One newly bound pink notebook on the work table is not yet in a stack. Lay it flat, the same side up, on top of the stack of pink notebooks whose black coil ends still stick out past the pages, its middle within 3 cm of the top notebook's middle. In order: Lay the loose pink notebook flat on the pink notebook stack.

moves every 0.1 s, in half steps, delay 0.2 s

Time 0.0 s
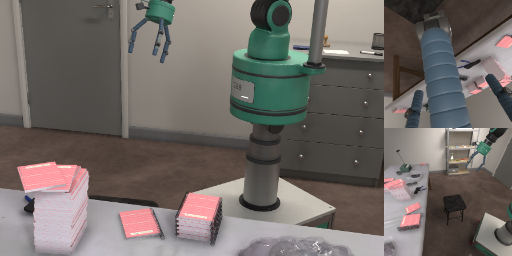C520 R462598695478590462596514478128e555438763

hold
R499504485499496503500
R499512462499490504500
R497524433498484507500
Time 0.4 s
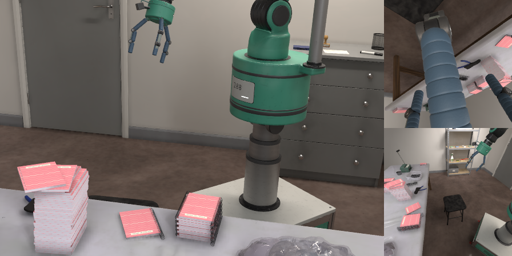C520 R462599694478590461597514478128e555438762

R498532411498476511500
R499536396495470515500
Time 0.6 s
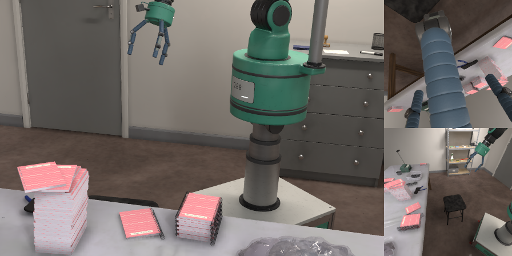C520 R462601687478589460597516484128e552440759

R499536390495468515500
R499538390493466515500
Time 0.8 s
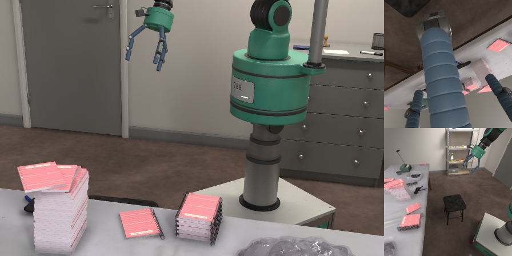C520 R462604680478588458598520491128e550442757

R500538389493466517500
R502536393493466517500
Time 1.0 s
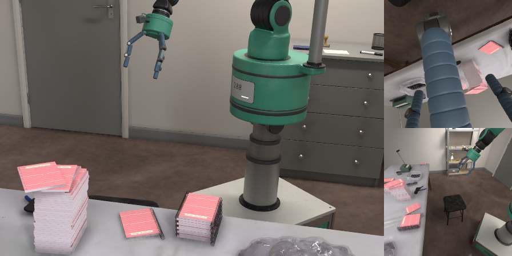C520 R461609665479586453596526505128e545450750

R500534394493464517500
R501534397492464518500
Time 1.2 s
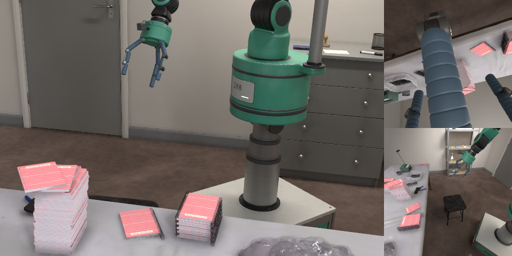C520 R462613654480584450593532516128e543456745

R504532399492464518500
R503532401493466517500
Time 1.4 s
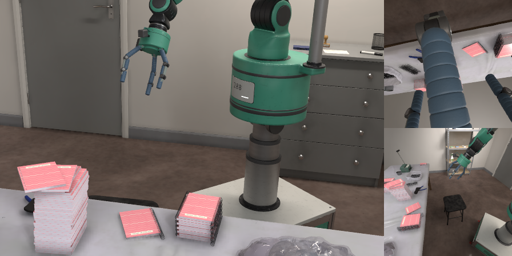C520 R462617643482582446588538528128e541462740

R503534401493466517500
R504534405493464515500
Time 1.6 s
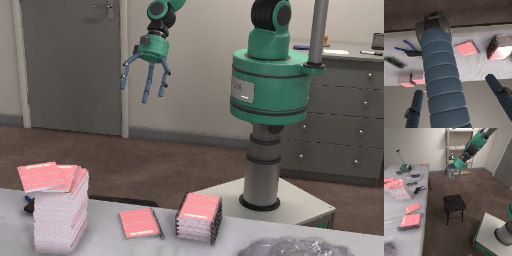C520 R462620633484580443582543538128e539469736

R506532404493464517500
R504534405493466517500
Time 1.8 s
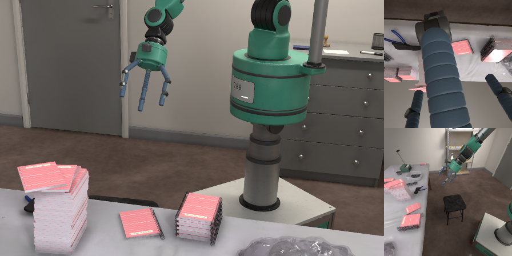C520 R463624623487579440574548547128e536476731

R507536406493466517500
R505536407491464516500
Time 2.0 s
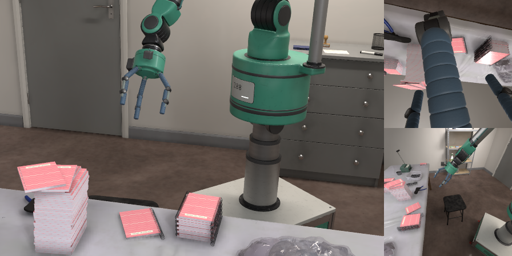C520 R463628613490577437564553555128e534482726

R507536406491464516500
R508538406493466517500
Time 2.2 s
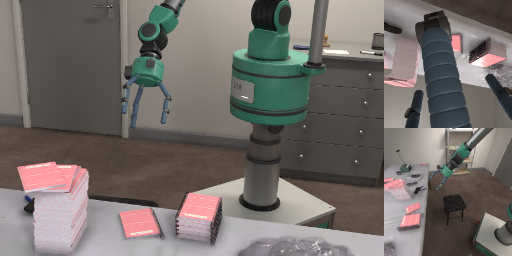C520 R464632604494575435554558562128e531489721

R507536406493466517500
R507538406493466517500
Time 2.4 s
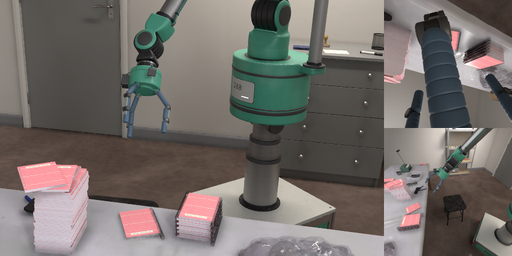C520 R465636594498574433542561567128e529496715

R506542404493466517500
R508544404493466517500
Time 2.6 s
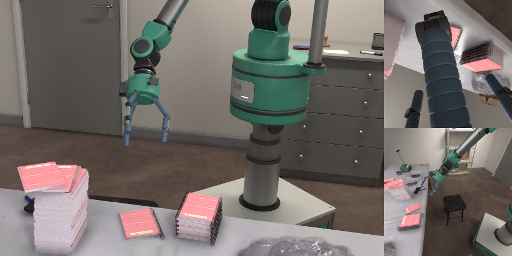C520 R465639587502573432533564570128e527499712

R509548401493464517500
R508546404493466515500
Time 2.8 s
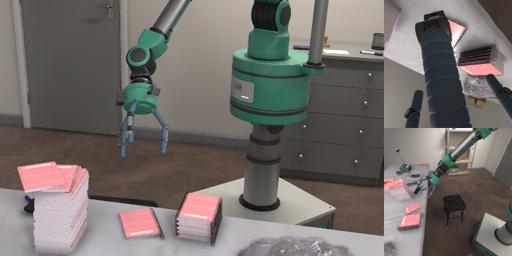C520 R466645574507572431517567572128e523511703

R507548408495470515500
R507548414494472513500
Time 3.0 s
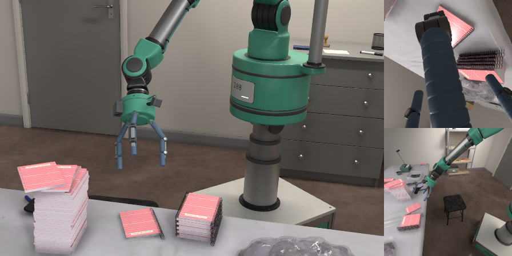C520 R467649564511572431504569572128e521519696

R509548418494474513500
R505548426495478510500
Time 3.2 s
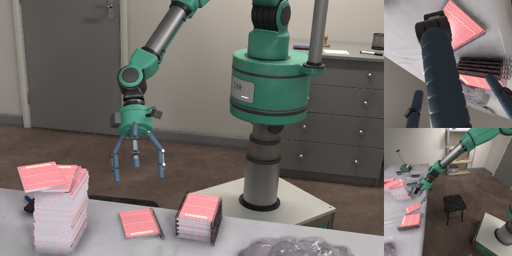C520 R468654555515572432493570571128e519528690

R506542440496488508500
R502534459497496503500
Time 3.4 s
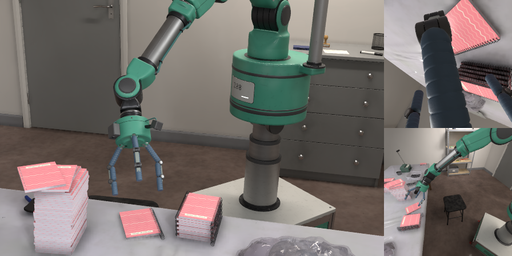C520 R469660547518571432484570570128e517536684

R500518481
hold
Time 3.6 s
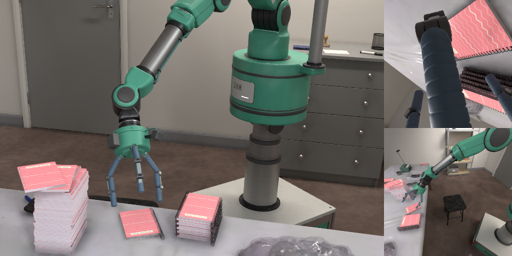C520 R470664542519571433482570569128e516542681

hold
R500496500
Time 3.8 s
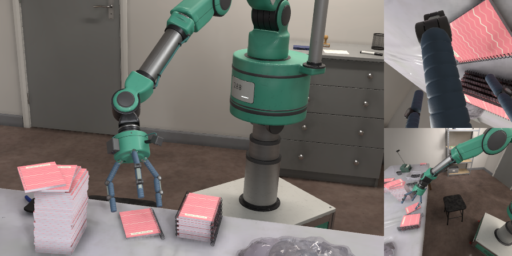C520 R469665541519571432482570569128e516543680

hold
hold
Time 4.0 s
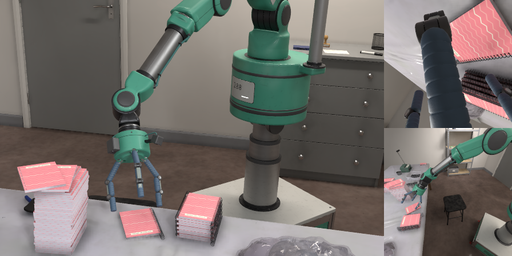C520 R469664541519571432482571569128e516543681

hold
R500498500
hold
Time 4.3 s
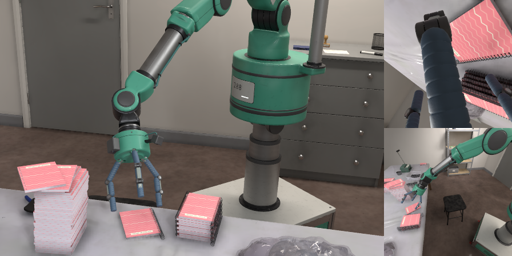C520 R469664541519571432482571568128e516543681

hold
hold
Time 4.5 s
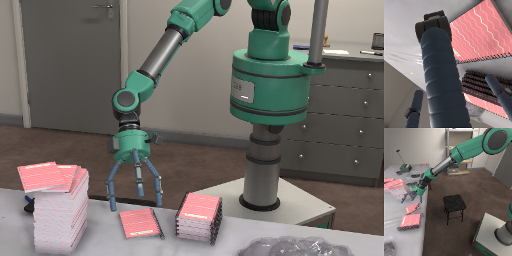C520 R469664541519571432482571568128e516543681

R508514493512500504500
R514530486525500506500
R515540482533498509500
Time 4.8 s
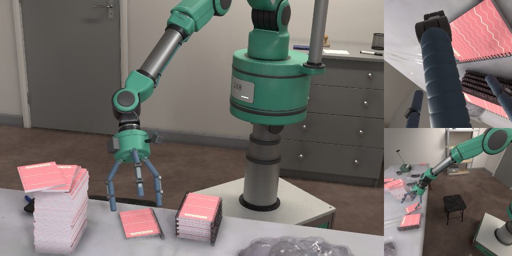C520 R469664541518571432482570569128e517542679

R507544491533500509500
R502536495524500508500
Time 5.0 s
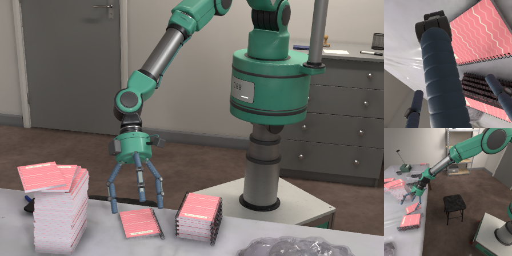C520 R471668539517578440480562576128e517542673

R501528497515500505500
R498514501
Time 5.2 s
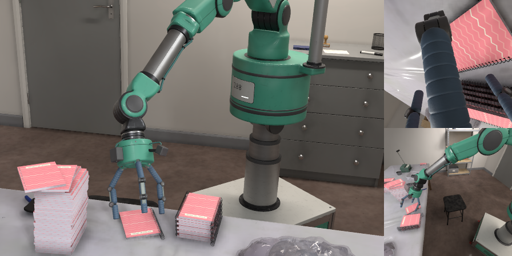C520 R472673539514585450478553582128e518544669

hold
R502502499500500500500
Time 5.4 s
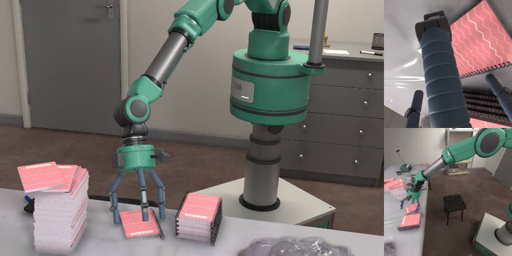C520 R472675539513587453477549584128e518545668

hold
hold
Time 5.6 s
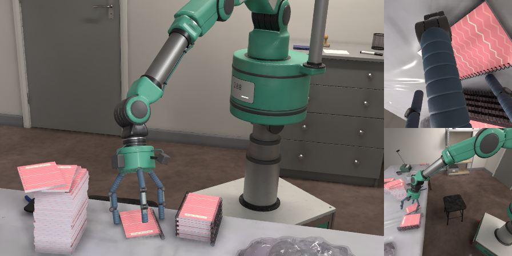C520 R472675539513587453477549584128e518545668

R501502502500500500478
R501504502
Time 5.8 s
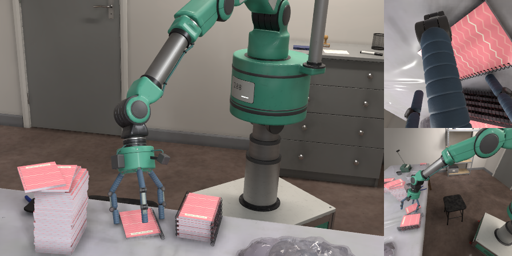C520 R472675538513588454477548585128e518545668

hold
hold
hold
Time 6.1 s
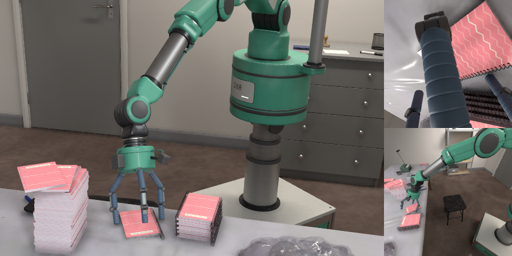C520 R471675539512588454477548585122e518545667

hold
hold
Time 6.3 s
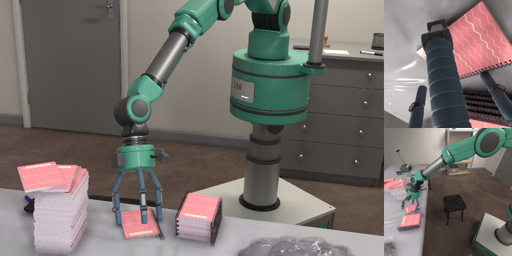C520 R472675539512588454477547585112e518544667

hold
R502508499497500499504
R502502499
R502486499
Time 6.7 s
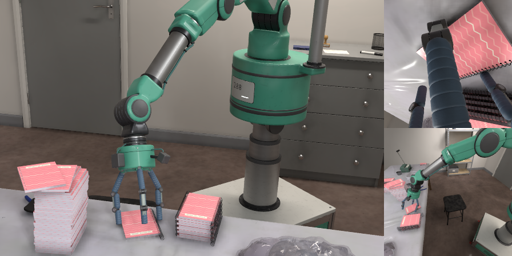C520 R472675539512588454477547585112e518544668

R502466499
R502446499
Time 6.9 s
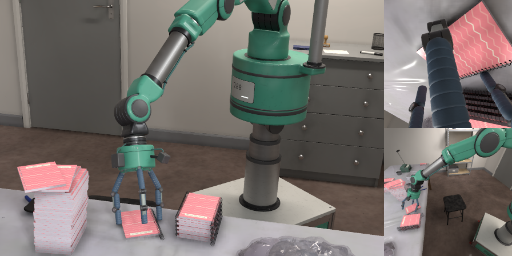C520 R472674539513588454477548585112e518544668

R500444500
R502466499
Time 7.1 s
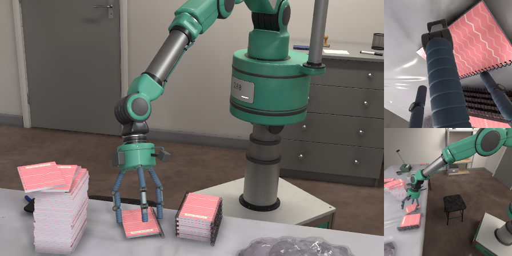C520 R472670539513587453477549584112e519540669

hold
hold
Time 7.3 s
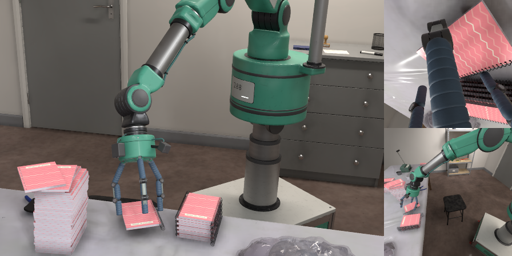C520 R472665539513587453477549584112e519537669

R500500500
hold
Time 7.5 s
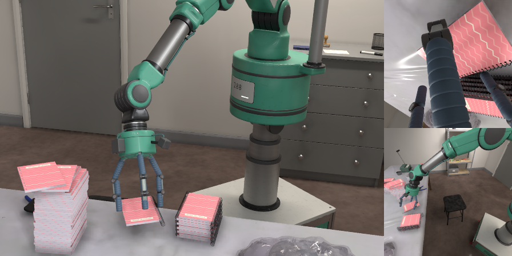C520 R472665539513588453477548585112e519537669

hold
hold
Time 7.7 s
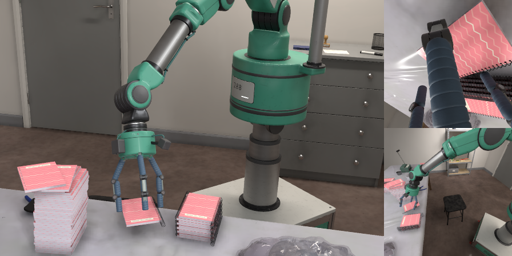C520 R472664539513587453477548584112e519537669

R501494502
R506478500500504500500
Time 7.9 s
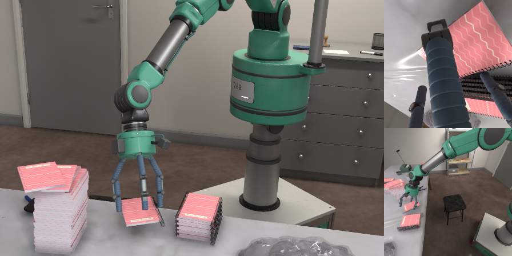C520 R472665539513588453477548585112e519537669

R515456501500508500500
R538440499500518500500
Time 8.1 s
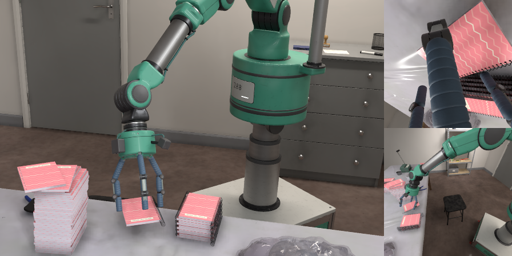C520 R472663539513587453478549585112e519535669

R559436500502526499500
R582450502503532501500
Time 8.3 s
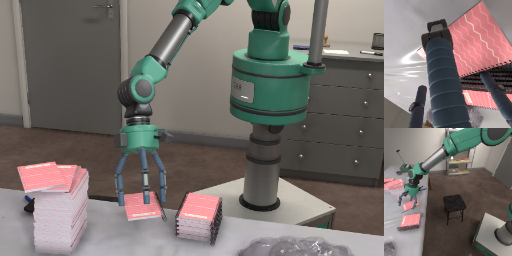C520 R475657539510587452483549585112e522528671

R590464502503536501500
R595484504502536499500
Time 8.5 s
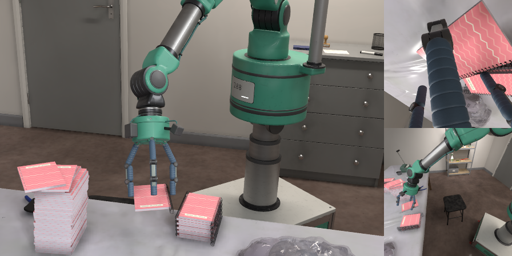C520 R483651539504587452493549587112e529519672

R594496502502534499500
R584510504502528499500
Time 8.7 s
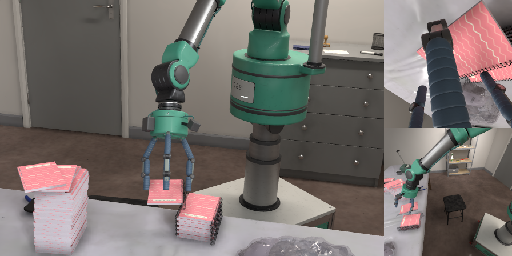C520 R493649539498588452505548587112e537512672

R571520502500522500500
R552530503500512500500
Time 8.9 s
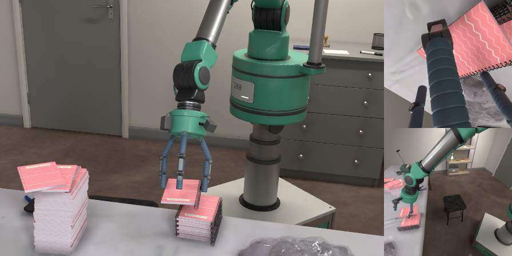C520 R503650539493588453514548587112e543509670

R536532500
R519530500
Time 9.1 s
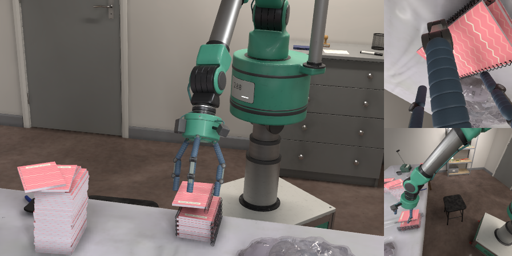C520 R507652540490588453518548586112e545508670

R507524502
R503512501
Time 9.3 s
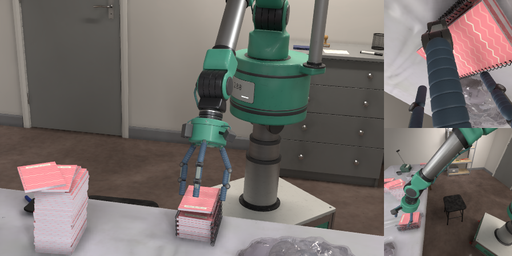C520 R511657540490588453519548586112e548510668

hold
hold
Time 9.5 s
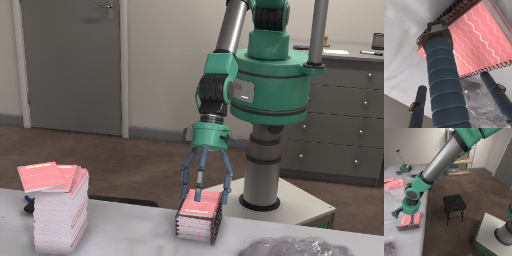C520 R511658540490588453519548586112e548511668

hold
hold
R500500500500500500516
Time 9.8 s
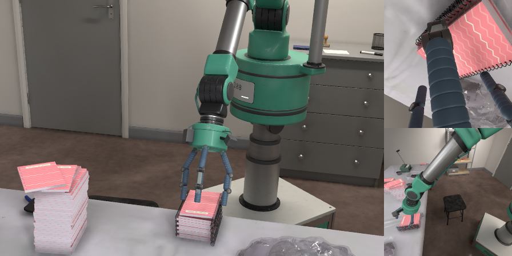C520 R511658540490588453519548586112e548511668

R500502500
hold
hold
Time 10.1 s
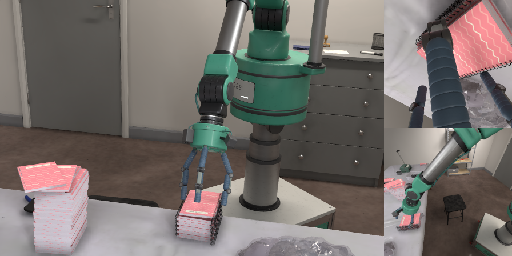C520 R511658540490588453519548586112e548511668

hold
hold
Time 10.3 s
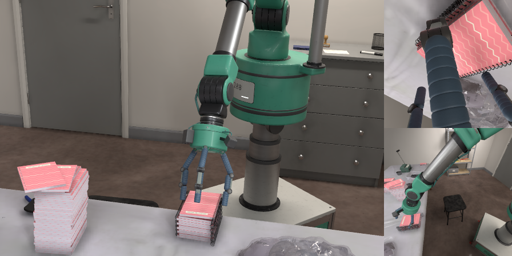C520 R511659540490588453519548586128e548511668

R500496500
R501492502
R501480502
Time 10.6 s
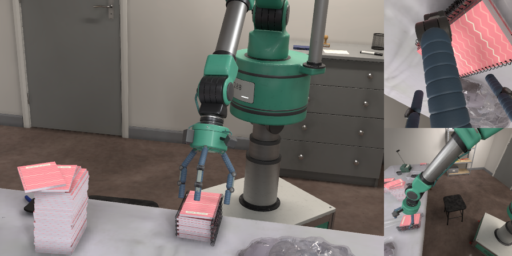C520 R511659540490588453519548586128e548511668

R500468506
R502450510496500501500
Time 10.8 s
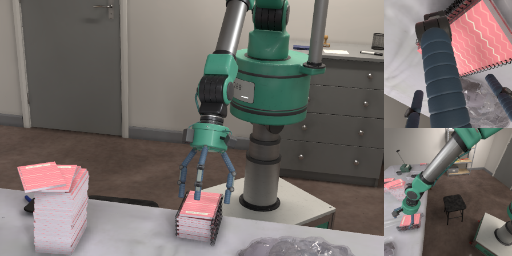C520 R511658540490588453519548586128e548510668

R504436518494500502500
R504426522492500503500
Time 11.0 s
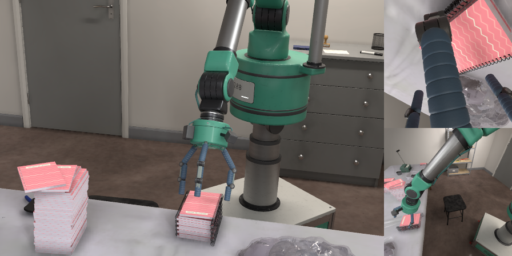C520 R511654540490588453519548586128e548506670

R505428526492500501500
R504440524494500500500
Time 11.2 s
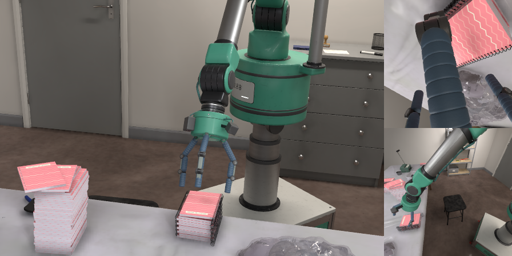C520 R512647542489586450518551584128e550500674

R505452519
R502474510498500501500
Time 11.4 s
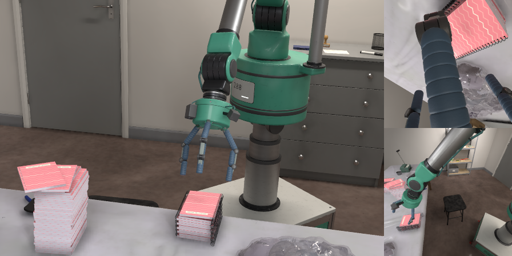C520 R512639545489584448518554582128e551495679

hold
hold
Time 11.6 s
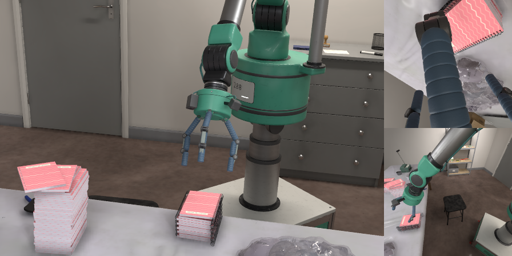C520 R512635547489584447518554582128e551492681

hold
hold
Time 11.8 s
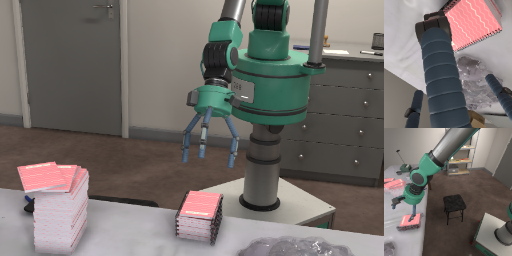C520 R512635547488584446518555582128e551492681

hold
hold
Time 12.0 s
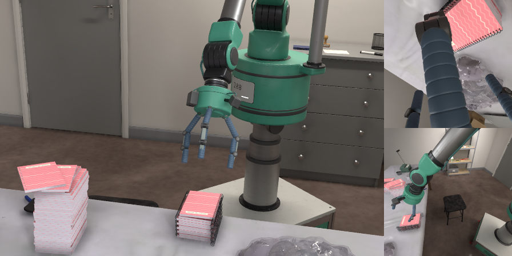C520 R512635547488584446518555582128e551492681

hold
hold
